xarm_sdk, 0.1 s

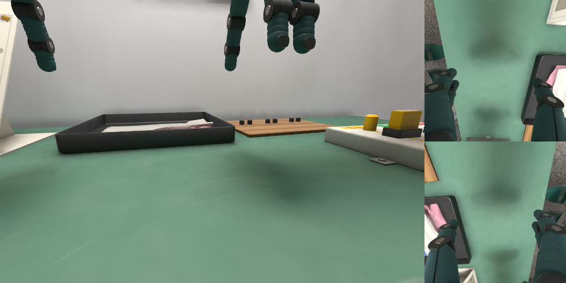R 404 -126 146, 0 1 -100, -100 1 1, 126, tips 0 -76 146, 12 74 147, -12 74 147. L 403 109 140, -1 0 -100, 100 0 -1, 126, tips 0 75 145, 12 -74 146, -12 -74 147. Base. Head -14 14. Camera 179 -23 102, 94 -24 -25, -25 -97 0
right.set_servo_cartesian([403.8, -126.1, 146.4, 179.7, 0.6, -90.7])
right.set_gripper_position(850)
right.move_thumb(0.0, -75.6, 145.5)
right.move_index(11.5, 74.1, 146.6)
right.move_middle(-11.5, 74.3, 146.7)
left.set_servo_cartesian([402.6, 108.6, 140.1, -179.6, -0.2, 90.0])
left.set_gripper_position(850)
left.move_thumb(0.0, 75.1, 145.3)
left.move_index(11.5, -74.2, 146.4)
left.move_middle(-11.5, -73.6, 147.0)
base.move(0.0, 0.0, 0.0)
head.move(-14.2, 14.4)

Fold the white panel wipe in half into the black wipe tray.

finish()
